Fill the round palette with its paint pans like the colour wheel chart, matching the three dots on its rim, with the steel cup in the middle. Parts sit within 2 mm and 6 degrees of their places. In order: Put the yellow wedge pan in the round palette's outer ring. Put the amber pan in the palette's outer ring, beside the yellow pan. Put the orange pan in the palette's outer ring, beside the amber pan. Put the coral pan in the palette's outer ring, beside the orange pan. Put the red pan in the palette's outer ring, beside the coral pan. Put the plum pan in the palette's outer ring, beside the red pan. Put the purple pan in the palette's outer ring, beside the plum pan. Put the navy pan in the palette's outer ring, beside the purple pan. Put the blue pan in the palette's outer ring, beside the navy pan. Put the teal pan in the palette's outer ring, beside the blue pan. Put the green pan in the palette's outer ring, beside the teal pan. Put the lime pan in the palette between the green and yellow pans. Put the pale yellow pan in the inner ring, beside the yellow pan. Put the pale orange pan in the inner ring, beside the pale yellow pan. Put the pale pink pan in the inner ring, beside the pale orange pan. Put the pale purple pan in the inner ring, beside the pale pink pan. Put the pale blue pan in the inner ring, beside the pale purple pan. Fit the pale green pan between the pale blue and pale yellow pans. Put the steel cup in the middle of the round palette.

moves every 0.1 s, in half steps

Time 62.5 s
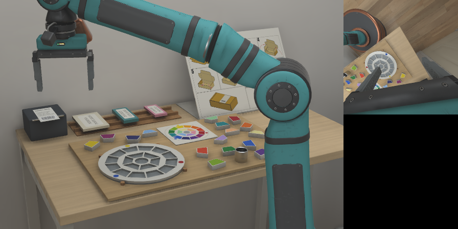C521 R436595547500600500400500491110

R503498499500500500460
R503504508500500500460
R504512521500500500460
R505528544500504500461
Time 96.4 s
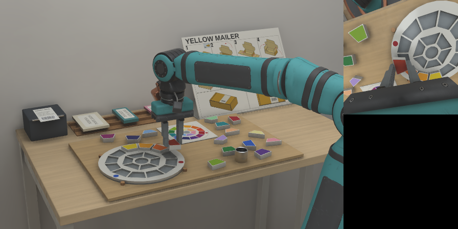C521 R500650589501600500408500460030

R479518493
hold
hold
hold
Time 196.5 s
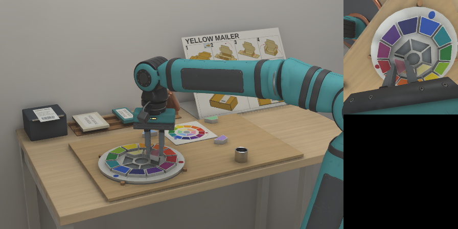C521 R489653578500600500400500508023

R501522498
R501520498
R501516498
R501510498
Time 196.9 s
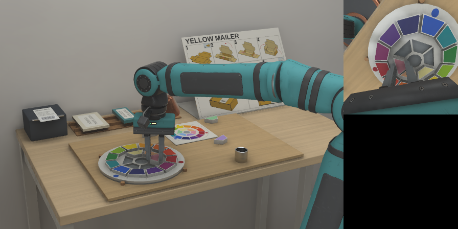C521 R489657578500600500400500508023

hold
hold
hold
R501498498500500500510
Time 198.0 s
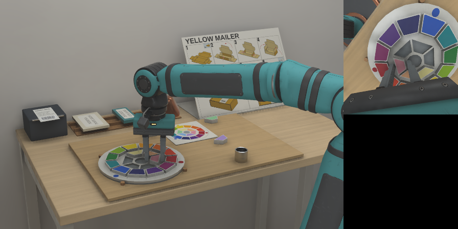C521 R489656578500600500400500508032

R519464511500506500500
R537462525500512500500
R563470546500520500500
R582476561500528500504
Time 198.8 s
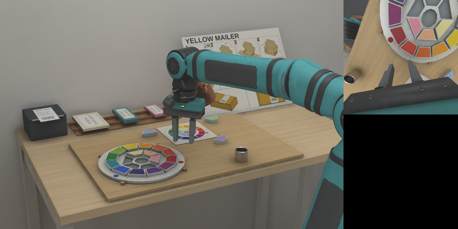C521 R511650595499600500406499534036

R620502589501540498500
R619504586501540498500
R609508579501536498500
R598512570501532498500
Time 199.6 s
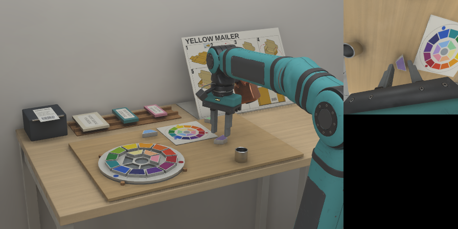C521 R539653615500600500421500562036

R510508507
hold
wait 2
R501506498
R502514496
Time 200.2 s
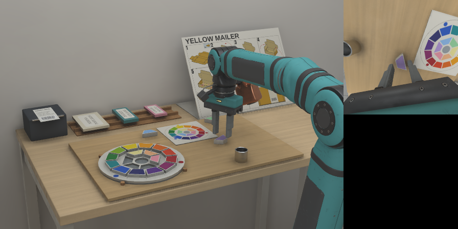C521 R539654616500600500422500562036

R502520496
R501522498
R501516498
hold
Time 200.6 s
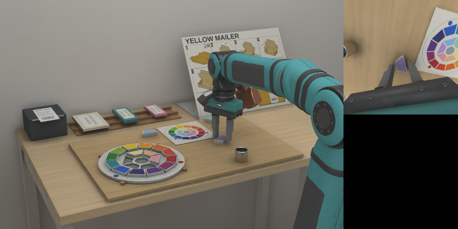C521 R539658616500600499422500562036

hold
R501498498502500501463
hold
hold
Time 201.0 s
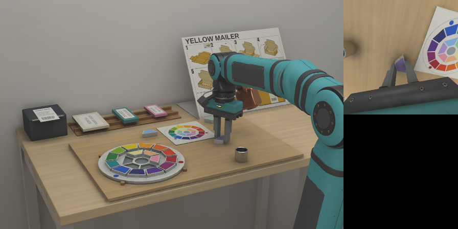C521 R539658616500600500422500562024

hold
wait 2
R501484498
R497470497500498500500
R486460487500482500500
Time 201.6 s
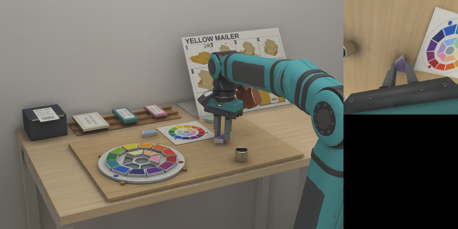C521 R539657616499600500422499562023

R470458474500460500500
R450462456500432500500
R434468442500408500500
R421476432500390500500
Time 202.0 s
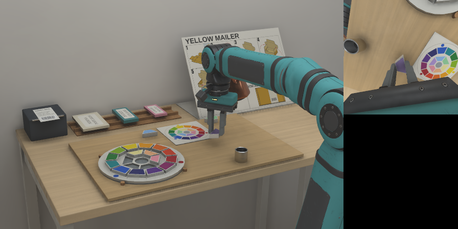C521 R533651611500600500407500536023

R413482426500380500500
R408486422499374502500
R407490419499370502500
R407494419499370502500
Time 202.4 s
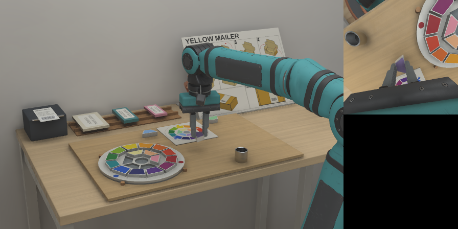C521 R519648599501600500405501470023

R407496419499370502500
R406498421497370501500
R406500421497370501500
R404504420497368501500
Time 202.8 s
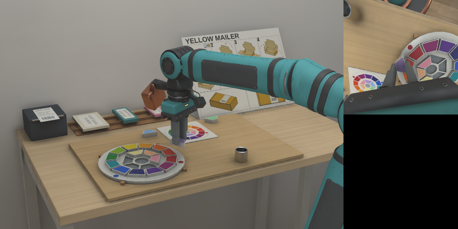C521 R504648587501600500448501415023

R406506421499370502500
R413508426499380502500
R425510433499394502500
R440512447497416501500
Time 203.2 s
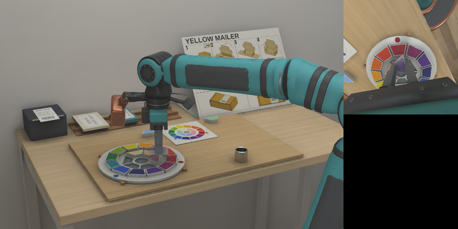C521 R490649576500600501512501401023

R454514460497436501500
R468514473499458502500
R481514483500474500500
R491508490
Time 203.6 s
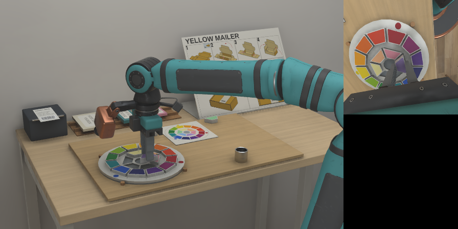C521 R484652571500600500541500409023

R498504495500494500500
hold
hold
hold
R503506499
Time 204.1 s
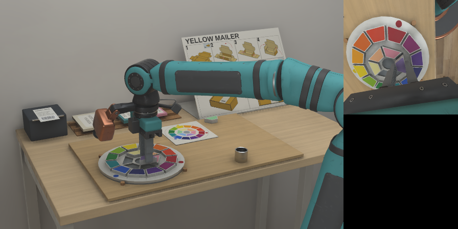C521 R483653570500600500543500410023

R503514499
R503520499
R501520498
R501518498
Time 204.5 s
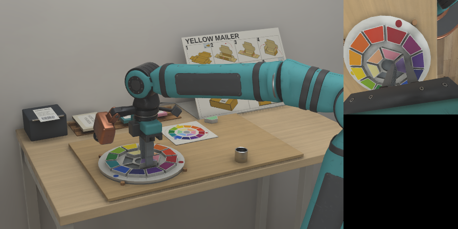C521 R483655570500600500543500410023

R501514498
hold
hold
hold
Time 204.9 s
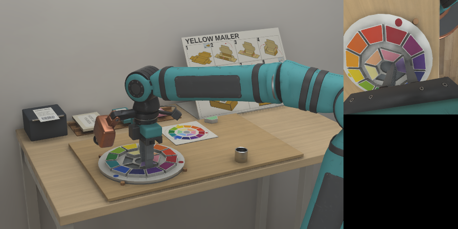C521 R483657570500600500543500410023

R501500498500500500510
R501500498500500500509
hold
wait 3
R502484496
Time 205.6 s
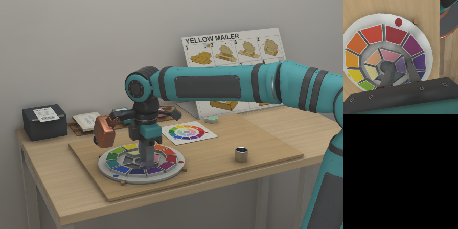C521 R483657570500600500543500410032

R502470501
R501460522
R500460550500502500500
R498468587
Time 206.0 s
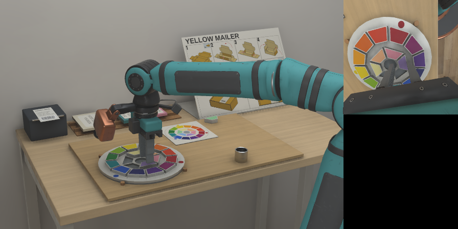C521 R483653573500600500543500410032

R499476616500504500504
R498484642
R498490657502504501500
R497496663
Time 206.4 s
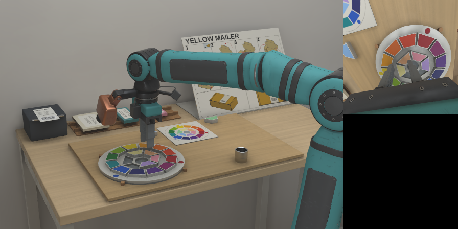C521 R483650593500600499541500409036

R496502665503504499500
R500506653
R499512635
R500514607500502500500
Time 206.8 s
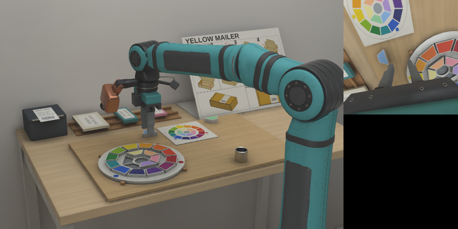C521 R482651618500600500540500408036

R502516580
R501516551502502501500
R502514529
hold
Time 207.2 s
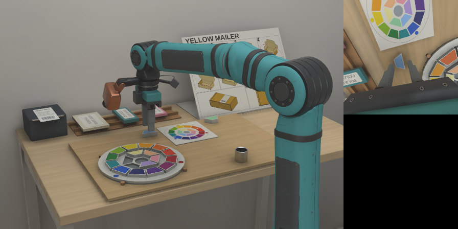C521 R482654629500600500539500408036

hold
hold
hold
R501506498
R501512498
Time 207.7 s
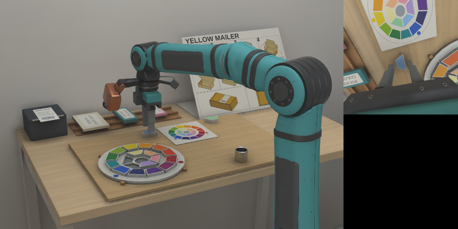C521 R482654629500600500539500408036

R501520498
R501520498
R501516498
hold
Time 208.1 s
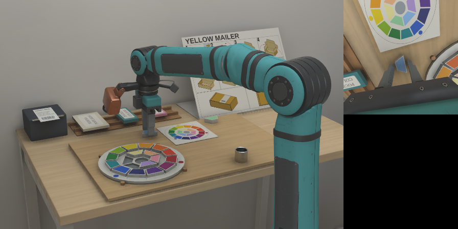C521 R482658629500600500539500408036

hold
R503498499500500500463
hold
hold
